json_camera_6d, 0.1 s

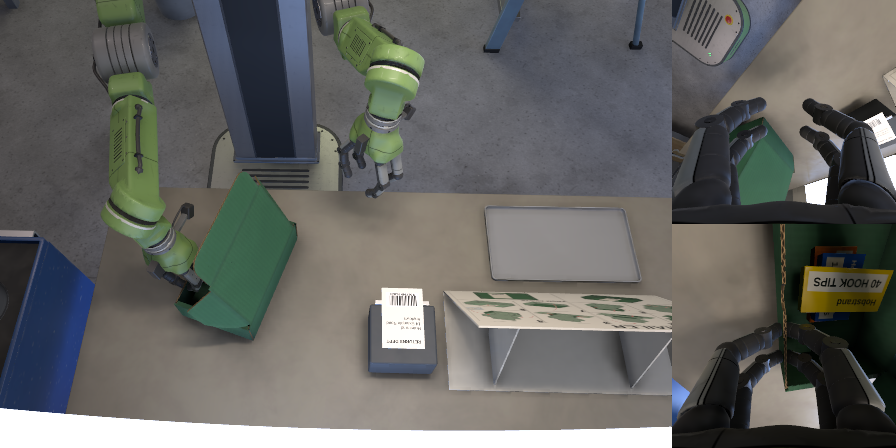R -278 101 1090, 14 49 86, 93 23 -28, 0, tips 18 -7 145, 18 5 146, -18 5 146, -18 -7 145. L 57 -88 1064, -13 55 82, 68 65 -33, 40, tips 18 28 147, 18 -28 147, -18 -28 146, -18 28 147. Base. Camera 1898, 0 -45 -89
{"right": {"position": [-0.278, 0.101, 1.090], "rotation": [0.334, -0.841, 0.426, 0.933, 0.230, -0.278], "gripper": 0.000, "thumb": [0.018, -0.007, 0.145], "index": [0.018, 0.005, 0.146], "middle": [-0.018, 0.005, 0.146], "ring": [-0.018, -0.007, 0.145]}, "left": {"position": [0.057, -0.088, 1.064], "rotation": [0.719, -0.521, 0.459, 0.683, 0.650, -0.332], "gripper": 0.040, "thumb": [0.018, 0.028, 0.147], "index": [0.018, -0.028, 0.147], "middle": [-0.018, -0.028, 0.146], "ring": [-0.018, 0.028, 0.147]}, "base": [0.000, 0.000, 0.000]}

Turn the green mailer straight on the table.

{"right": {"position": [-0.283, 0.087, 1.098], "rotation": [0.447, -0.799, 0.403, 0.885, 0.330, -0.327], "gripper": 0.000, "thumb": [0.018, 0.016, 0.131], "index": [0.018, -0.030, 0.121], "middle": [-0.018, -0.029, 0.121], "ring": [-0.018, 0.028, 0.121]}, "left": {"position": [0.056, -0.088, 1.064], "rotation": [0.719, -0.522, 0.459, 0.683, 0.650, -0.332], "gripper": 0.040, "thumb": [0.018, 0.028, 0.147], "index": [0.018, -0.028, 0.146], "middle": [-0.018, -0.029, 0.146], "ring": [-0.018, 0.029, 0.146]}, "base": [0.000, 0.000, 0.000]}
